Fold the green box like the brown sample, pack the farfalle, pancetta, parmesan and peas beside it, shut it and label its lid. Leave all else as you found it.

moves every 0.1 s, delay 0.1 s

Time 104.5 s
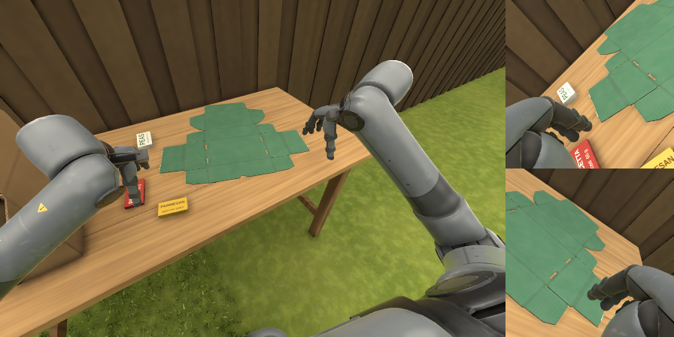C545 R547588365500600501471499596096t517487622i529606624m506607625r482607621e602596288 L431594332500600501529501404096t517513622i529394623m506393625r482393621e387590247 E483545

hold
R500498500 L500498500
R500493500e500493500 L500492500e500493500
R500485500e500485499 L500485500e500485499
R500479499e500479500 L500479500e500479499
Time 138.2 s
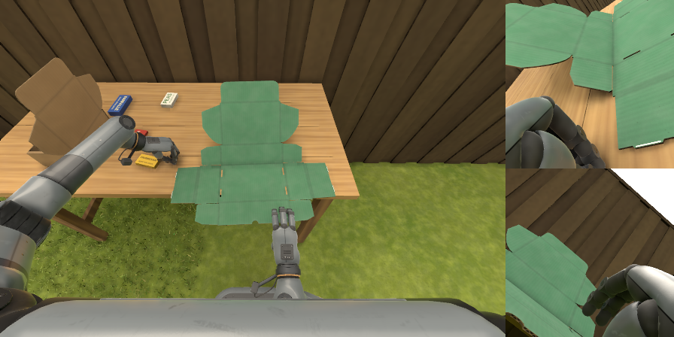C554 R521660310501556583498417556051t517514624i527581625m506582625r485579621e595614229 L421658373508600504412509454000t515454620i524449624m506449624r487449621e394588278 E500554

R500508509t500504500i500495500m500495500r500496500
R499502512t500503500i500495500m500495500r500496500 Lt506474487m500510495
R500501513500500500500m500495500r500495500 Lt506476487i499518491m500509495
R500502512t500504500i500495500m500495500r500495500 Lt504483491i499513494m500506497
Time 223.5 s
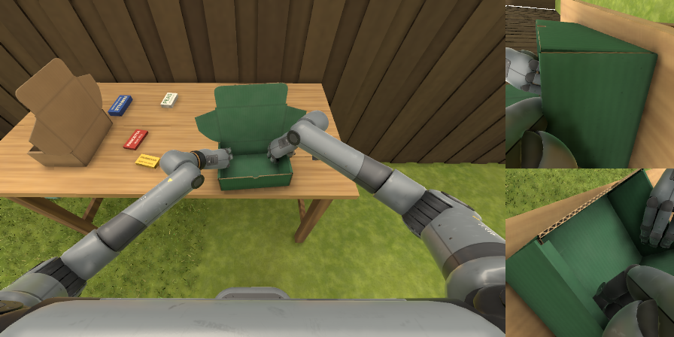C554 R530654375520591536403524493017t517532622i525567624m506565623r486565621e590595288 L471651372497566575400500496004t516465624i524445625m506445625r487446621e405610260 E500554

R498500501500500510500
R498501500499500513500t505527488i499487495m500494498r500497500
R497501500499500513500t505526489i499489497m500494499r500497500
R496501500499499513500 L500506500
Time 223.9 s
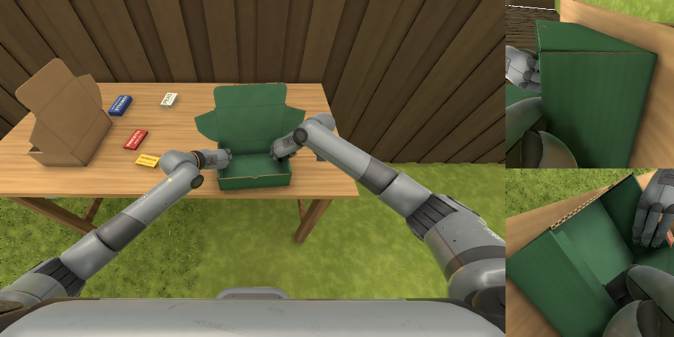C554 R531654375506594535401509493004t516538621i525559622m506559622r486562621e592596285 L470651372497566575400499496004t516466624i524445625m506445624r487446620e405610260 E500554

R497501500499499514500i499490497m500494498r500498500
R497502501499500514500
R497502501499500513500r500494498
R497502501499500513500
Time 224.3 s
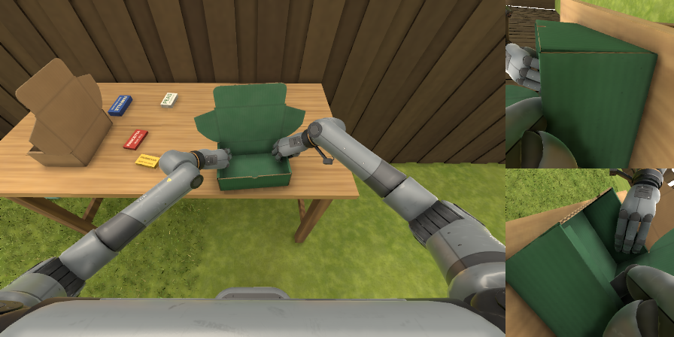C554 R531654375490594533401492493004t516539621i525559623m506560623r486561622e593598283 L470651372497566575400500496004t516466624i524445625m506445624r487446620e405610260 E500554

R498502501499500513500t506524489
R498502501499500513500t507524489m500493497 L501506500
R498502501499500513500
R498502501500500509500 Lt505473489i499510495r500506497
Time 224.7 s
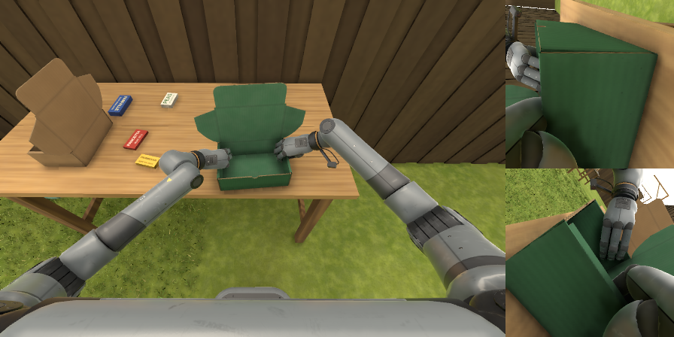C554 R532654375472590532404472493004t515539621i525558623m506560624r486562622e592601282 L470651372497566575400500496004t516466624i524445625m506445624r487446620e405610260 E500554

Rm500492496r501492497
hold
R496501501i499491497r501491496
R496501501501501501500t507521491i500493497m500493496
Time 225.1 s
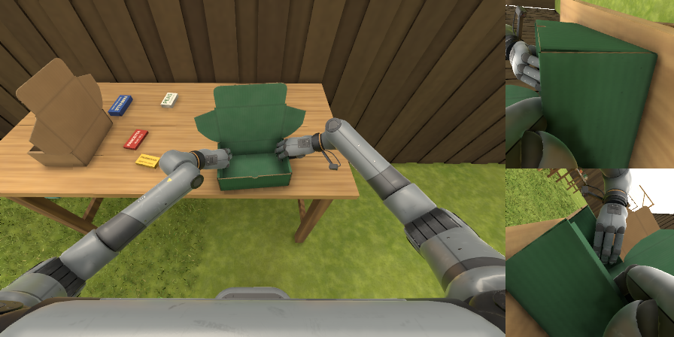C554 R532655375470590532405471493004t515539621i525559623m506560624r486563622e591601281 L470651372497566575400499496004t516465624i524445624m506445624r487446620e405610260 E500554

R496501500506501499500t507516494i500496498m500494497r501492497
R496500499511502496500t507512496i500498499m500495497
R496499499514502495500t506510498i500499500m500496498
R496498499515502494500t505508498i500500501r500493497
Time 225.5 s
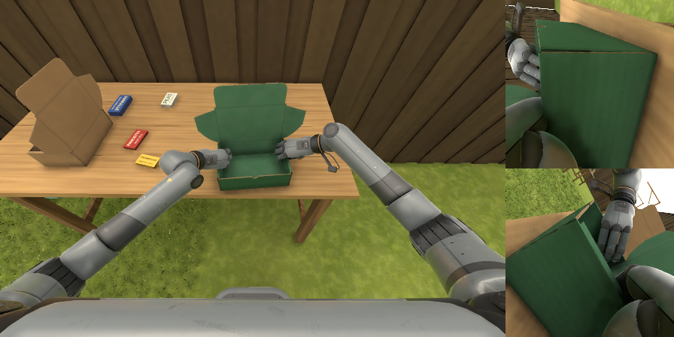C554 R532654375477586546403479491006t518537622i525559623m506560623r486561622e594602277 L470651372497565576400500496004t516465624i524445624m506445624r487446620e405610260 E500554

R497498499516503494500i500501500m500497498r500495497
R497498499516503494500t503508497m500498499
R498498499516503494500i500499499m500499499r500496498
R498497499516503494500t501507498r500497499
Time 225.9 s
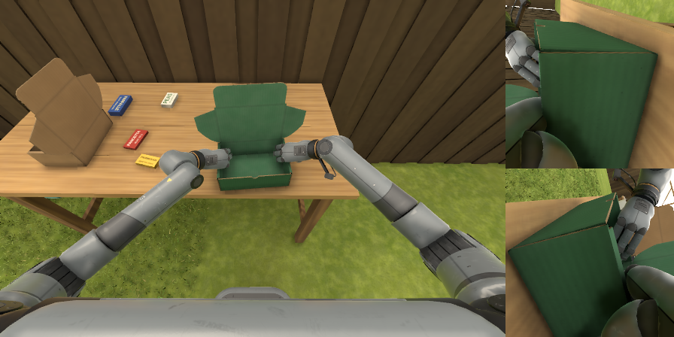C554 R532653374488576564401492491007t520537622i525560623m506560623r486561621e598604270 L470651372497565576400500497004t516465624i524445624m506445624r487446620e405610260 E500554

R498497499516502494500t500508498i500497500m500497499r500498499
R498497499515502494500t499508498i500498500
R498498500510501496500
Ri500497499
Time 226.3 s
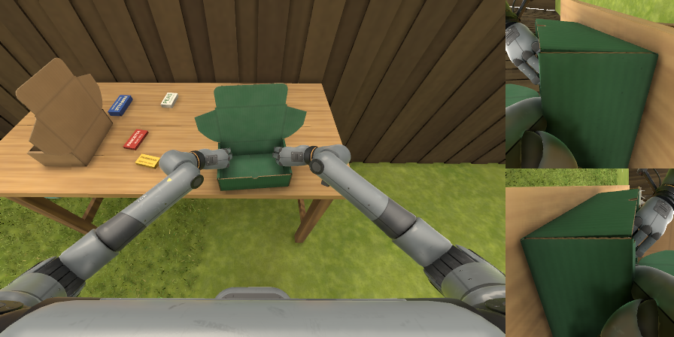C554 R532652374494566575400500492006t520537623i525559623m506559623r486560620e598607264 L470651372497565576400500497004t516465624i524445624m506445625r487446621e405610260 E500554

Rt498508497
hold
Rt498507498m500498500r500501500
R499501501t498506499i500499500
R499503501t498505499m500499500
R500504501t498504499r500501501
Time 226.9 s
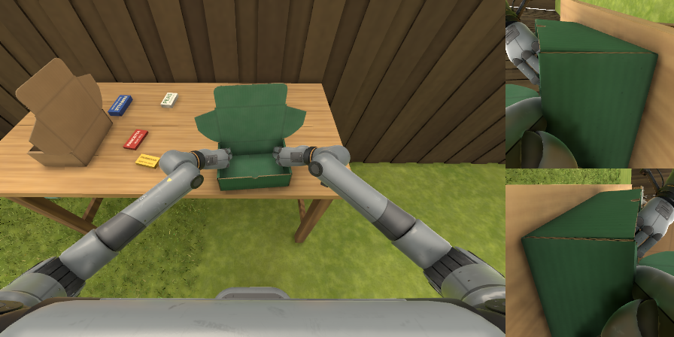C554 R532652374494565576400500492006t519536623i525559623m506559624r486560620e598607264 L470651372497565576400500497004t516465624i524445624m506445624r487446620e405610260 E500554

R500505500i501500500
R500506501t499503499 Lt504473489i499510497m500508496r500506497
R500507501
Rr500499500
Rt500505499
hold
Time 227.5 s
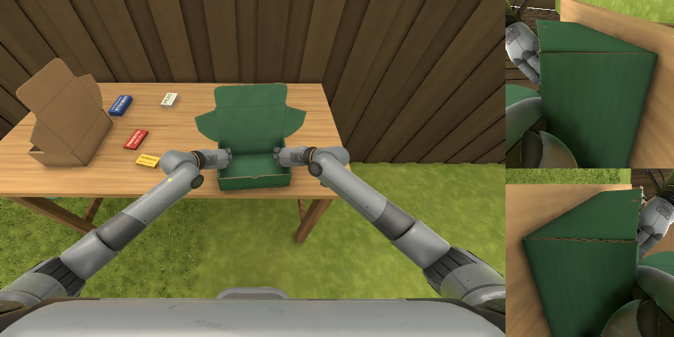C554 R532652375494565575400500492007t518536623i525560624m506559624r486560621e598607264 L470651372497565576400500497004t516465624i524445625m506445624r487446620e405610260 E500554

Rt500504499r500499500
hold
R500509500
R500511500m500499500r500499500
R501514500
R501516500
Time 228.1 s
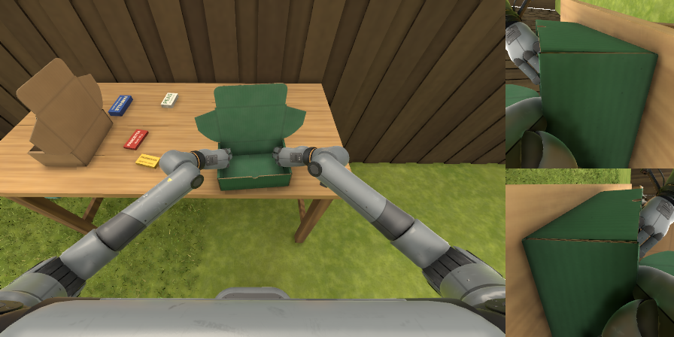C554 R532653375494566575400500492007t517535623i525559623m506559624r486559621e597607265 L470651373497565576400500496004t516465624i524445625m506445624r487446620e406610260 E500554

R501517500t500505498
R501519500502500500500r500499500
hold
hold
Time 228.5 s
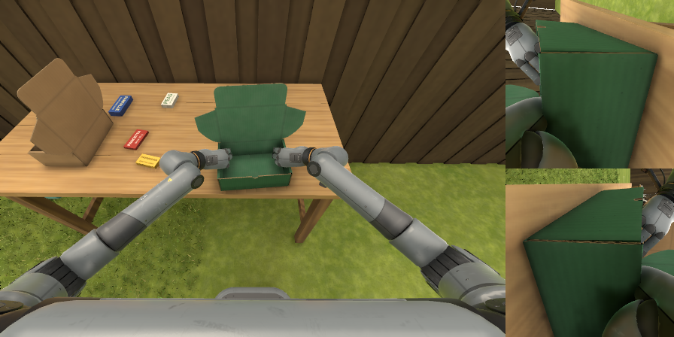C554 R531653375495566575400499493008t515535623i525559623m506559624r486559621e597608266 L470652373497565576400500496004t516465624i524445625m506445624r487446620e406610261 E500554

Rt502506499r500499500
hold
R502516500
R502507500t502504499m500501500r500501500
R502499501t502499500i500502501m500503501r500503500
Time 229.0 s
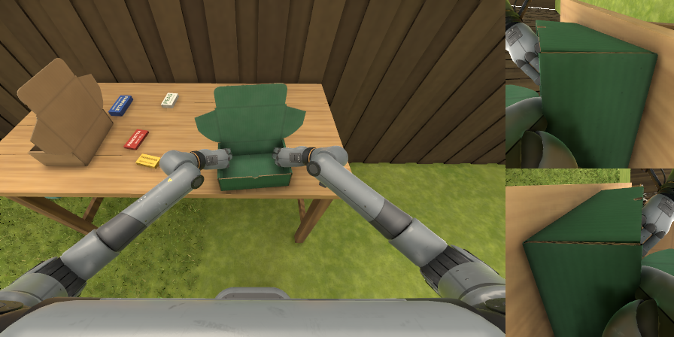C554 R532653375495567574400500493008t516535623i525559623m506559624r486558621e597608265 L471651373497566575400500496004t516465624i524445625m506445624r487446620e406610260 E500554

R501497501t501496500i500504501m500504501r500505500
Rt500496500
hold
Rt500497500i500502500m500502500r500502500
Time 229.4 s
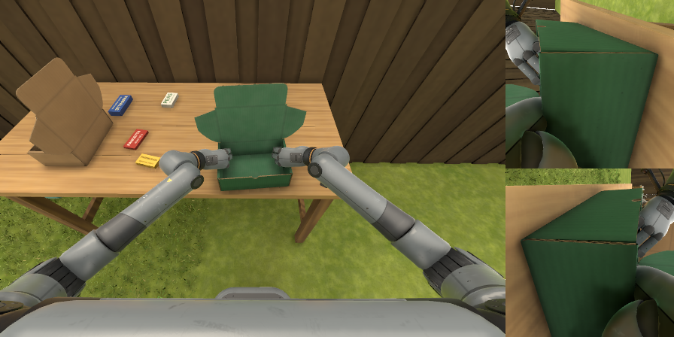C554 R532652374494565576400500493016t517531623i525563624m506563625r486563621e598607264 L471651372497566575400500496004t516465624i524445625m506445624r487446620e406610260 E500554

hold
R501502501t500499500
R501505501
R500509501
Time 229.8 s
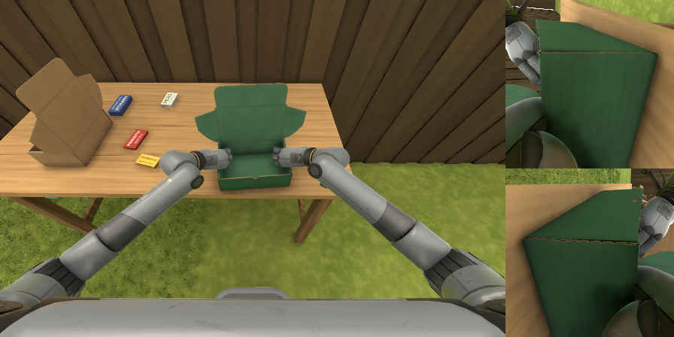C554 R532652375494564576400500493019t517529623i525565624m506564625r486564621e598608264 L471651372497566575400500497004t516465624i524445625m506445624r487446620e406610260 E500554

hold
R501508501t500502500i500498500m500497500r500497500
Rt500504500i500496500m500495500r500495500
Rt500504500i500496500m500495500r500495500
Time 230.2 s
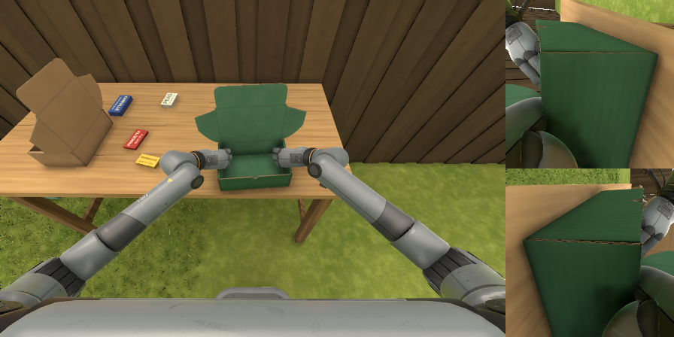C554 R531653375494565576400500493013t517532623i525562625m506561625r486561621e598607264 L471651372497565576400500497004t516465624i524445625m506445624r487446620e406610260 E500554

Rt500504500i500496500m500495500r500494500
Rt500504500i500496500m500495500r500494500
Rt500502500i500496500m500495500r501494500
Rt500499500i500495500m500500499r500499499
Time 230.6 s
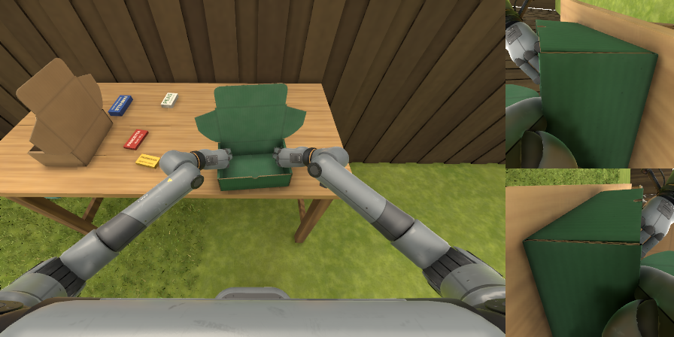C554 R531653375494565575400500492008t516533624i524558625m506557625r487556622e598607264 L471651372497565576400500497004t516465624i524445625m506445624r487446620e406610260 E500554

Ri500495500m500501499r500500499
Rt500503499i500500499m500498499r500498499
Rt501505499i500500499m500497500r500499500
hold
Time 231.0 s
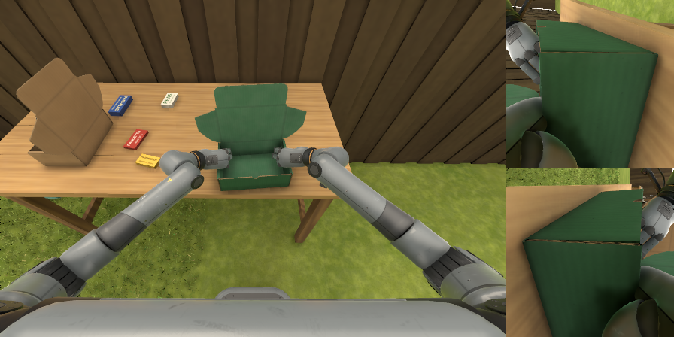C554 R531653375494565575400500492008t517533624i524557624m506557625r487557621e598607265 L471651372497565576400500497004t516465624i524445625m506445624r487446620e406610260 E500554

Ri500498500r500499499
Rr500498499 Lr500505498
Rm500497499
hold
E501500
E516500
Rt500503499r500499500 E543500
E577500
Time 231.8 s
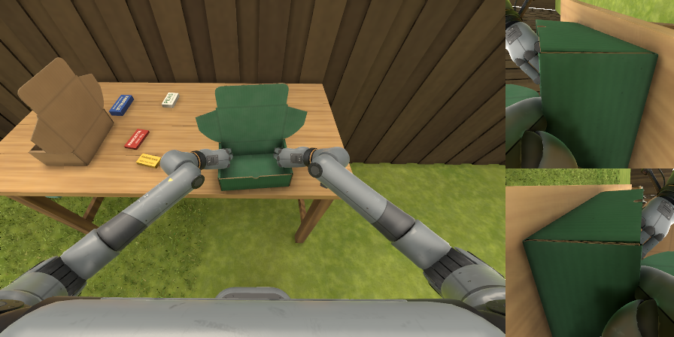C554 R536653373496565576400500495007t517533624i524557625m506556625r487557621e599607261 L475651373500565576400500500004t516465624i524445625m506445624r487446621e407610263 E502554

E609500
E631500
E641500
E637500
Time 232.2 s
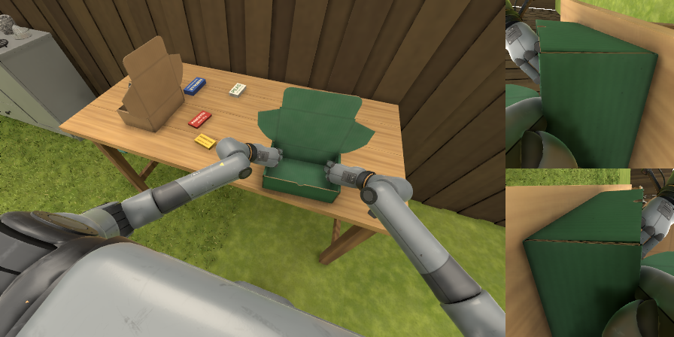C554 R595653343530565569408500540007t516533623i524557625m506556625r487557621e601607215 L540651370533565568410500544004t516465624i524445625m506445624r487446621e430610302 E528554

E620500
E591500
E555500
hold
